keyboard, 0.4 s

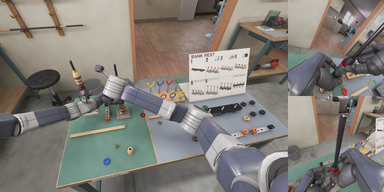R -124 461 486, -41 86 29, 58 0 81, 13, tips 11 28 123, 16 66 125, 6 45 62, -10 43 56, -22 42 50. L -130 518 487, 92 37 10, 11 -1 -99, 12, tips 14 -28 124, 15 -65 126, 6 -45 62, -10 -43 56, -22 -42 51. Base. Head -12 45. Camera 646, 0 71 70, 100 0 0

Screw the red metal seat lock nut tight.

R> f1 e9 x13 thumb 1 0 0 index 0 -1 -1 L> x12
